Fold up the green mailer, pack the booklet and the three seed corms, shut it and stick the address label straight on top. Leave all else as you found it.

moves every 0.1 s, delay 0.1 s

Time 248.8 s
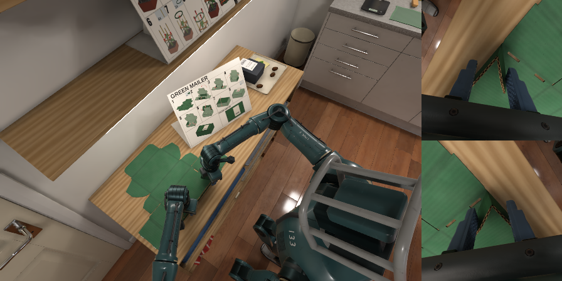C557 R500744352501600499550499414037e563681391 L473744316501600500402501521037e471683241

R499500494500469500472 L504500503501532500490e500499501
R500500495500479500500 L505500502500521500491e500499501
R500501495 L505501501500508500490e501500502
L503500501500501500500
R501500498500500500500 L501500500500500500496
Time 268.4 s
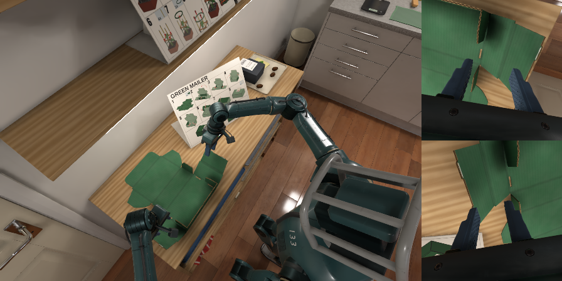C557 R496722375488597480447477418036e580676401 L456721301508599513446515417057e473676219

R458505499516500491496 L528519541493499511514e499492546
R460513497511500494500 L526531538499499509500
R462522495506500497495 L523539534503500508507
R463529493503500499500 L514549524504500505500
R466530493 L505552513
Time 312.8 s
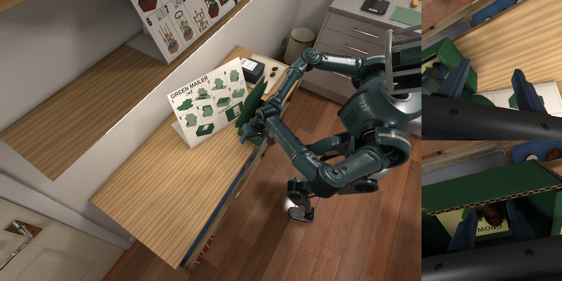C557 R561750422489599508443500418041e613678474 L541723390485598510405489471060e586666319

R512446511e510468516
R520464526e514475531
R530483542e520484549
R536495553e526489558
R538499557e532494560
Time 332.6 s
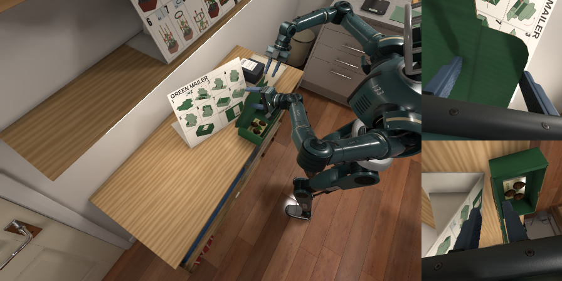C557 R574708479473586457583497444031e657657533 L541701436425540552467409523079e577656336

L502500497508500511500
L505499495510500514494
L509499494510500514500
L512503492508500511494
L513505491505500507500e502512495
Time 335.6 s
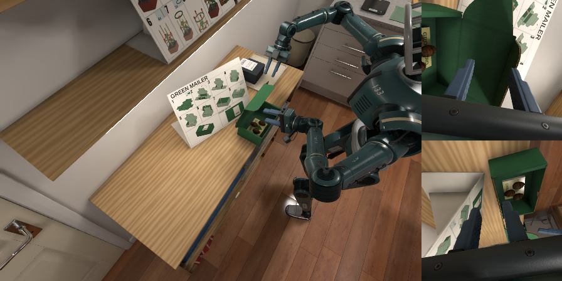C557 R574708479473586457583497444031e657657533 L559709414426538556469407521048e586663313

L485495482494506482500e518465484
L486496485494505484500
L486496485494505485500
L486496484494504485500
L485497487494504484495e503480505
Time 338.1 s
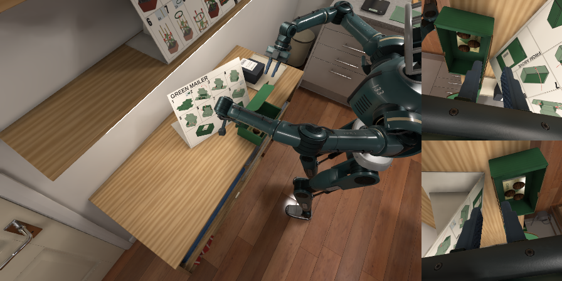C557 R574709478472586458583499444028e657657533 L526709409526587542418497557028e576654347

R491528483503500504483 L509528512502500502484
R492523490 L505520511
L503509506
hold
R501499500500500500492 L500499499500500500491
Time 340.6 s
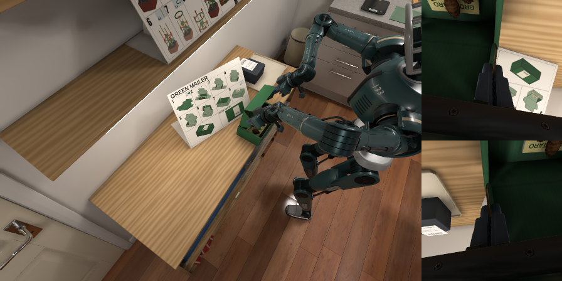C557 R575720459450583527455501411002e630662513 L543720415457582537433498426002e584633335

R501504492503510507500 L507506501505490504500e492531489
R506507493508500512500 L508510497508499510500e496540476
R509511492512497517500 L510513495511502515500e500554467
R510514492514497519500 L510516493513503519500e505565465
R510516492515497520500 L509517493513503520500
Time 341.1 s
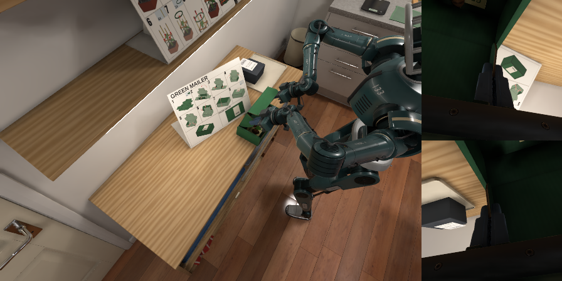C557 R576723456443570544438499422002e622663503 L547723415438569538449501414002e581652326

R509517492515497521500 L508518494513502521500
R508518493515498520500e485518460 L506518495513501520500
R507519492514499519500e482501445 L505518496513500519513
R504513494509499513500e486490448 L504513497509500513500
R501506497504499506500e493490472 L502507498
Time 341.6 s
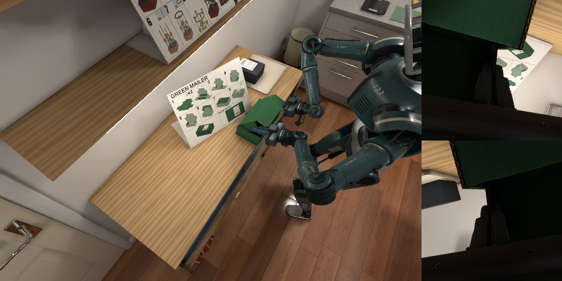C557 R580731453423530557440498420002e614670483 L551731412420530553445503416008e585679317

L500502499500500501500
L500501500499500500504
R500501501 L509496489
L523491474500500500505
R500501501500500499500 L512491462498501500500
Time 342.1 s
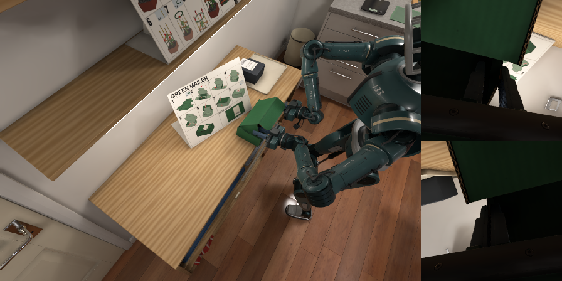C557 R581732452421523557441497419002e613668476 L553732410419524554445502416019e587682316

L486493459495502499506
L470493469486505497500e519468471
L471491485476509495500e507462486
Re500500501 L476487497470512494506e497457500
L481486501470515493500e491450511
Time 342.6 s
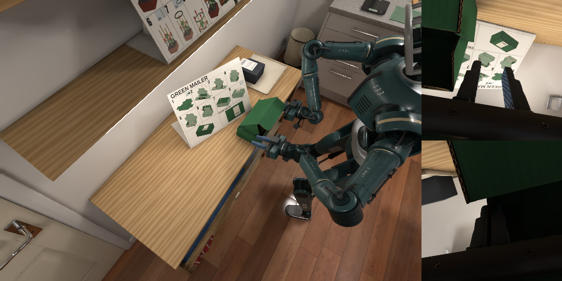C557 R581732452421523557441498419002e613668476 L548727394424538553439489422030e597669300

L486486503470516493500
L489485504471517493508
L494485504474517493500e492439536
L498485504478516494500e498454529
L502488505480516494508e499468524
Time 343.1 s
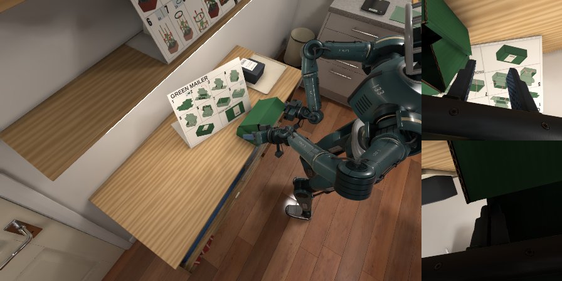C557 R581732452421523557441498419002e613668476 L541720396445571544418465455044e592640312

L504487507480518493500e498476522
L507485509480520492500e496488518
L510485510480522491508e492500514
L513485512477525489500e486510518
L517484517475528488508e480513530
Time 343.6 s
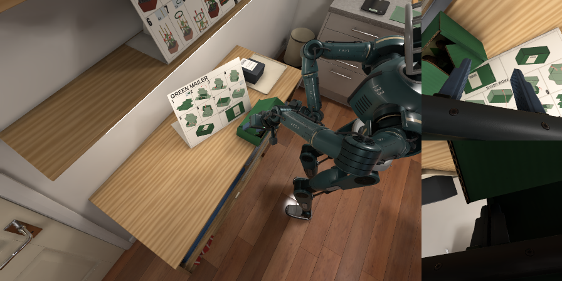C557 R581732452421523557442498419002e613668476 L543712399468590529406467498060e590631322

L525490527477528487500
L532498536482524486507
L538505543486520486500
L540508546489518487500e491505560
L531507536493513490500
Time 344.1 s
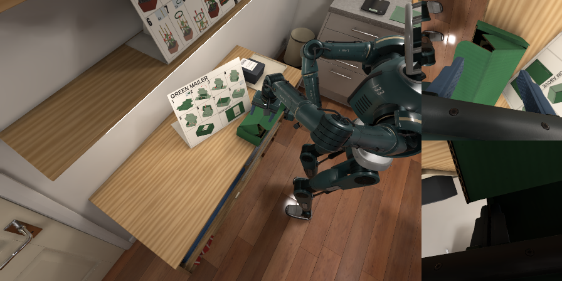C557 R581732452421523557441498419002e613668476 L559709417501600500413501550075e581634351

L515503517497506495500
R500501500 L502501503
hold
hold
hold
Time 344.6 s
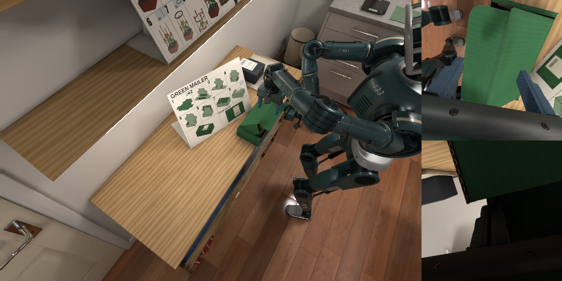C557 R581732452421523557441498419002e613668476 L565710424507600495418509557075e580636357

hold
L499500499
hold
L499500500
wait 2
L499516498499500499497
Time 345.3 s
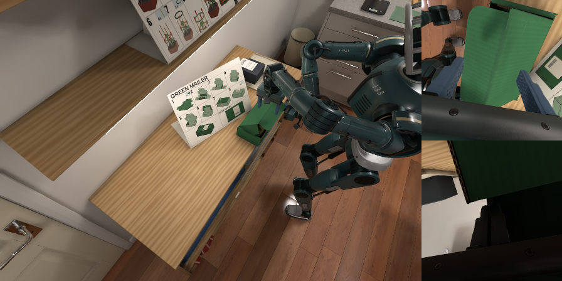C557 R581732452421523557441498419002e613668476 L564710423507600495418509557075e580636356

R500501500499500500513 L498529497499500499489
R499502498 L498530497
R500500494499500500512e498497491 L499518499e498506502
R515495483e495481465 L501509499
R531490479501499499503e497467446 L501504499
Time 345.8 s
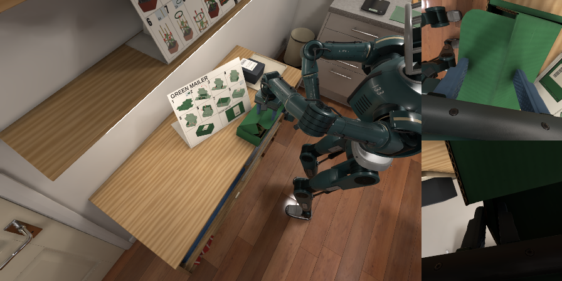C557 R581732451421524556441497419018e612668475 L564720422508600495418510557064e578641357

R535488504508491496500e499468474
R529490535512484493500e502478518
R516492547501484496500e506485552
R506494539487489500500e513492577
R499492531476493503504e527499594 L499503500503500504491
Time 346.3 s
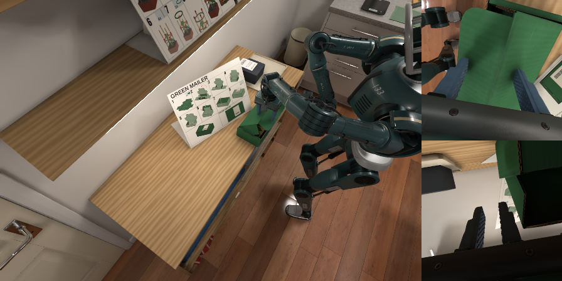C557 R594727460413526541459504409021e612655472 L564721422508600494418510557064e578640357

R495491528467496506500e543502599 L498506500509500513500
R492491527461498508500e558502594 L498508500513500519491
R490491526459498509500e571504584 L499508500514500521500
R490491526459498509504e580506571 L499509500514500520490e501500480
R492493522467498507500e574512552 L499507501511500516493e498508483
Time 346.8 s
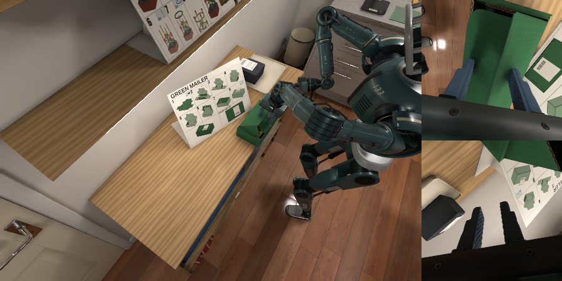C557 R591723474407533516467444424028e636656519 L563724422481597513420477556046e580636350

R495496514477498504500e560518534 L500506500508500510500e499506489
R496498509484499503500e550523523 L499505500506500508500e500503495
R496498509486499503500e547526517 L499505500505500507500e500502499
R496498510487499502500e547527512 L499505500505500507500e499504497
R497498510487499502500e546528508 L499504500505500507500e498508496
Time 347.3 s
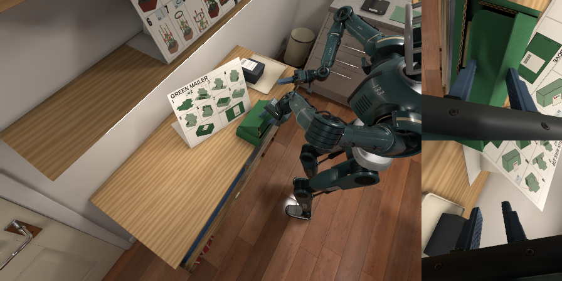C557 R588721481405530502473418450029e667665537 L563726423464590525427456551043e580638345

R497498509486499503500e543530503 L499505500505500507500
R497498509487499503500e540529500 L499505500504500506500
R499498510489499502500e535524497 L499504500502500504500
R499498511491499502500e530519496 L499504499501500502500
R499498511492499502500e527517495 L499503499501500502500
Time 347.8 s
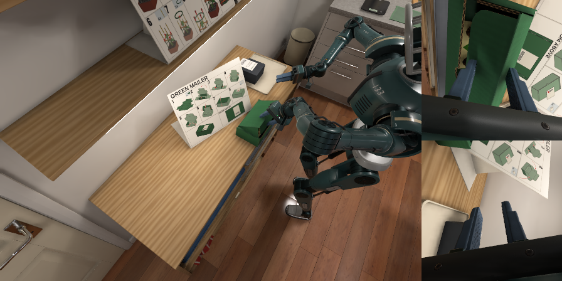C557 R587719486404526495477408469029e689680539 L564728423455583532432445548043e579642343

R499499510492499502500e525518494 L499504499
R499499510492499502500e523519492 L499504499500499502500
R499498510491499502500e521518491 L499504499501499502500
R499498510491499502500e519517491 L499503500501500502500
R499499514491499502500e520517490 L499504499501500502500
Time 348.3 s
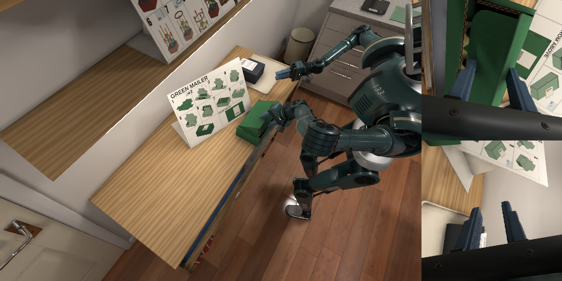C557 R587719491403521489481403483029e701688535 L564729423452581534434441546043e578644342

R501499521490497502500e524516488 L499505499501500503500
R503499529489496502500e525515486 L499506499502499503500
R505499533489496502500 L500506498502499503509
R508500543490495502500 L501505497497500496500e500504500
R512501553492492503500e514497496 L503504496490500488514e501494503
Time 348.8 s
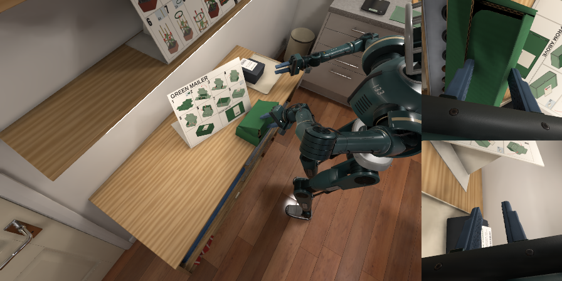C557 R588718504403515480484401500029e713696530 L565731422449578536436437544052e578647341

R514502560492490503500e505485505 L505503495487500483500
R514500563493490504500e493475513 L507502496488500483505
R514500562493490503500e484476515 L508506496491500487500
R515499563493491504500e479492510 L507509496495500492500
R514500559494491503500 L506512496497500496500
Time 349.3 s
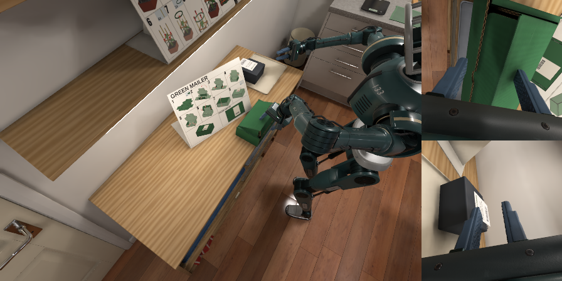C557 R596719535408506462488401511029e713688533 L567732420470593521424463553067e578643344

R513502553494491502500 L504512497
R510503541495493501500 L502513498
R505503521497496500500 L501513499
L501513499
R499501499 L500511499
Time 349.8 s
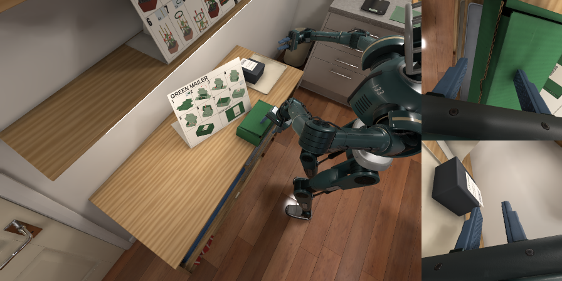C557 R601719556413500452490402518029e700694534 L569738419472594520423466554066e577645345

L500510500e497513496
L499507500e498514496
L498496500500501499497e500505494
L495476499499502499500
L492463502498504498486
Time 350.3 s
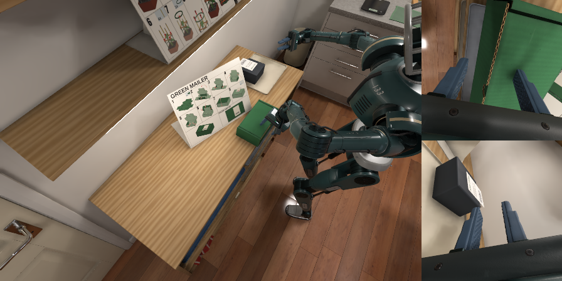C557 R601719556412500452490402518029e700694534 L569739419473594520423466555063e577650344

L488470508495508495500
L484481515492512493483
L482488518491514492500
L483488519492515492483
L483488518492515492500
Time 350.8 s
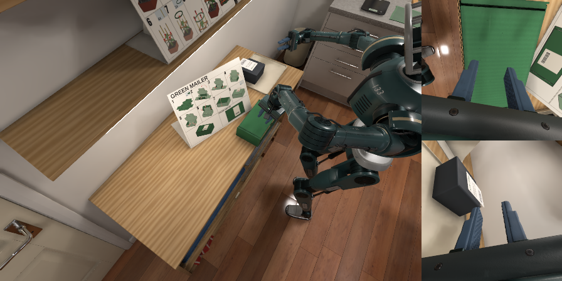C557 R601719556412500452490402518029e700694534 L561727424485598512432481571033e578644347

L483488518492515493484
L483489518492514493500
L485490515493512494500
L492495509496507496500
hold
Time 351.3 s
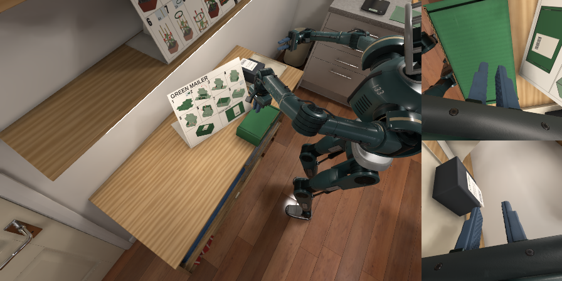C557 R601719556412500452490402518029e700694534 L553721433500600500449500586013e577648363

hold
L499500499
B500499501
B499496505
B498491512
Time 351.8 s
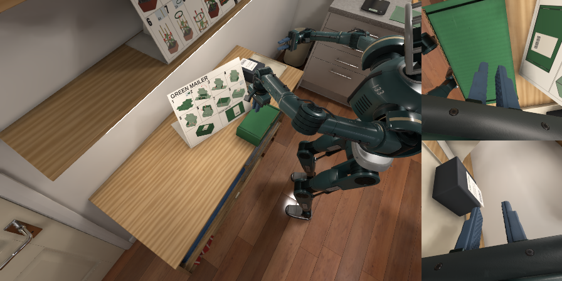C557 R600719556413500451490402518029e700694534 L553721433500600500450500586013e577648364

B497485520
B497479527
B496474533
B495469538
B495466542
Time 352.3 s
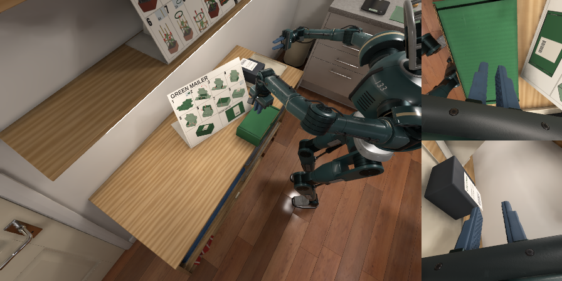C557 R592719557417500444488402517029e694694542 L555721430500600500442500581013e584648364

B495464546
L500500501 B495463548
B494462549
B494463548
B494464546
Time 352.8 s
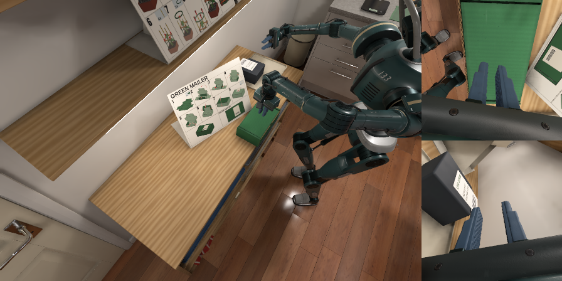C557 R576719557428500431486402515029e679694559 L561721426500600500429500571013e600648365

B495466543
B496469539
B496474534
B496479528
B497484521
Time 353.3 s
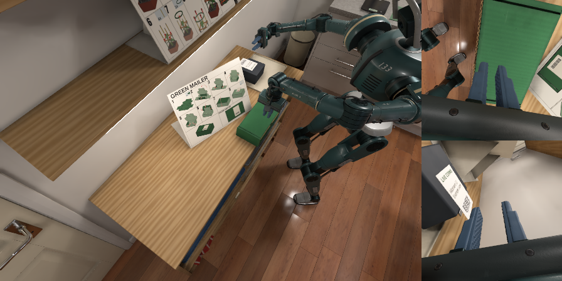C557 R562719555439500421484402513029e663694573 L566721423500600500420500560013e614648369

B498489514
B499494507
R500500500
hold
hold
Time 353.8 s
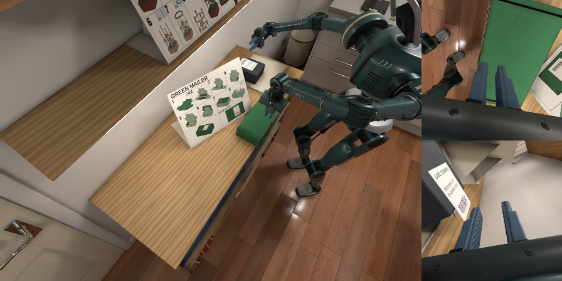C557 R559719554441500419483402512029e658694576 L568721423500600500418500557013e619648371

hold
R495517501504498505500
R489534501507497510497
R486540497508496512500
R486533494507497510500
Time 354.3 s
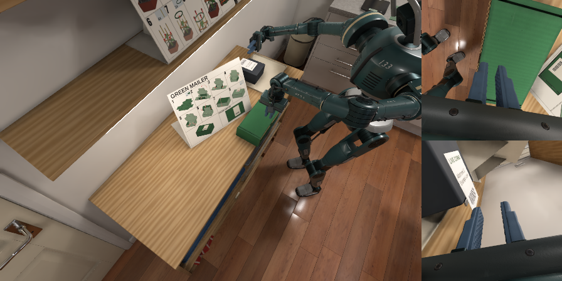C557 R555730554444500417495400504026e648702568 L568721423500600500418500557013e619648370

R487519488504498506500
R487508484502499502496
R488502482
R489500483500501500487
R493500489
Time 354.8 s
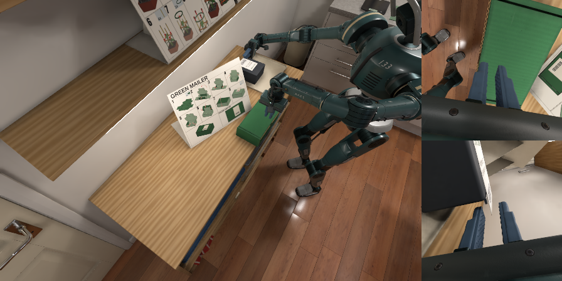C557 R549735547446500416500400500017e639704561 L568721423500600500418500557013e619648371

hold
hold
R500500501500500500493
hold
R500500500
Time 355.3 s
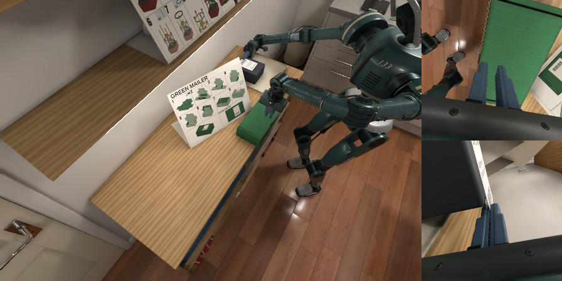C557 R548735546446500416500400500000e639705561 L568721423500600500418500557013e619648371

R500499500501500501500
R500498500503500504500
R501494499507500510500
R502490498510500515500
R504486497511499518500
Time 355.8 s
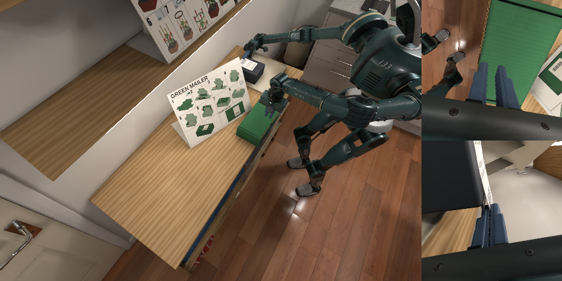C557 R548733546445500416510401493000e641705562 L568721423500600500418500557013e619648371

R504484497511500518500
R504481498510500516500
R504479498509500513500
R503477498506500509500
R503476498503500505500
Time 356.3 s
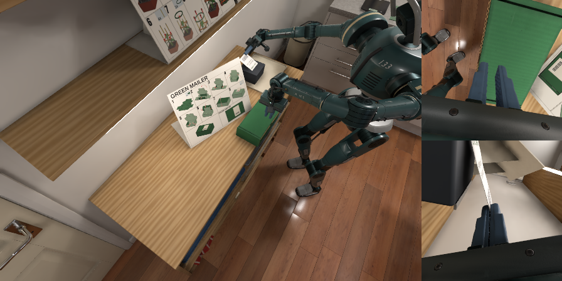C557 R550724544446500416537410476000e648702568 L568721423500600500418500557013e619648370

R502477499
R502482500500500501500
R501490500
hold
hold
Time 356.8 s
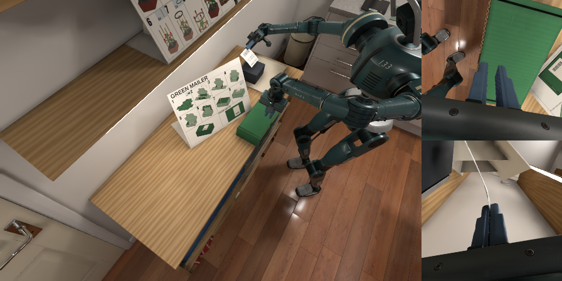C557 R551715543446500416539412475000e652698572 L568721423500600500418500557013e619648370

hold
R513500479
R527500457501501500500
R536500445501502500500e541492515
R536499444500502500500
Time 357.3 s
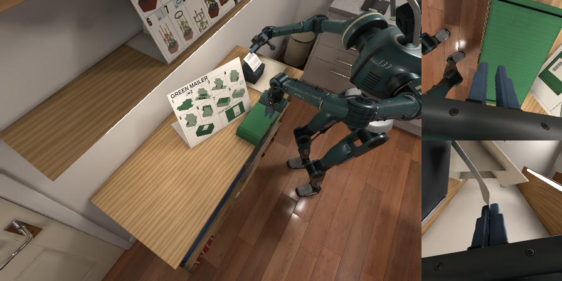C557 R558715532445500417539412474000e659697575 L568721423500600500418500557013e619648371

R533500444
R530500443500501500500
R525501440
R519502438
R511503436
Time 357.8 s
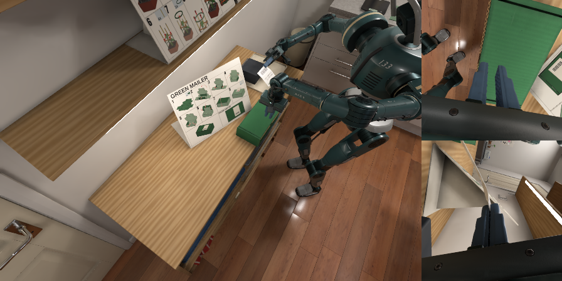C557 R574716502443501418538412473000e671697578 L568721423500600500418500557013e619648371

R506503435500500501500
R502504434
R498505435
R488506438
R478507441
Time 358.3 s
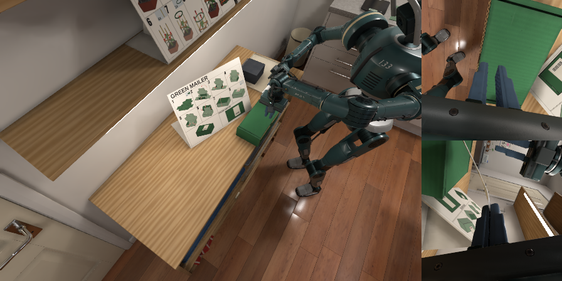C557 R575718469442500418539412473000e661709568 L568721423500600500418500557013e619648371

R469508443
R466509447
R476506465
R490503485
hold
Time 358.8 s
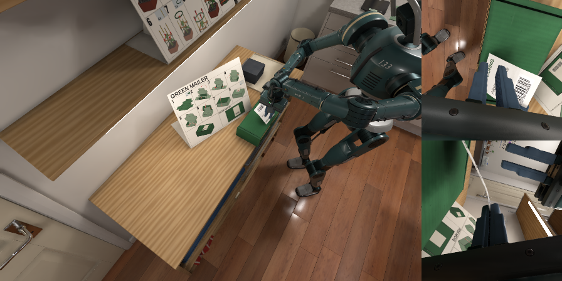C557 R562721445442500418539412473000e640717549 L567721422500600500418500557013e619648371

hold
hold
hold
hold
R499501501
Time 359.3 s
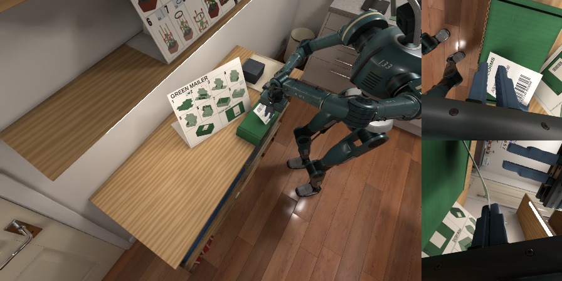C557 R562721445442500418538412473000e640717549 L568721423500600500418500557013e619648371

hold
hold
hold
R500502497 L502506508500500500495
R500504496 L505512515500501500488
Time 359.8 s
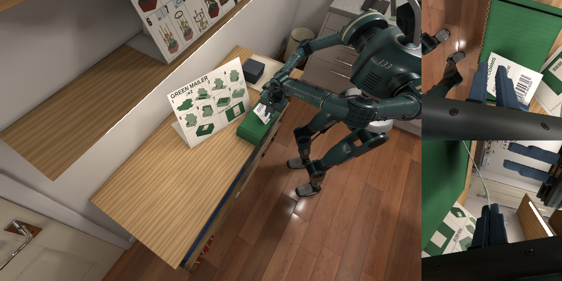C557 R562721445443500418538412473000e640717549 L568721423500600500418500557013e619648371

R499509498500501498500 L506516518
R498512502501501497500 L505516515
R497515504501502495500 L504517511
R495515506501502495500 L503518507
R495515505501502495500 L501518503
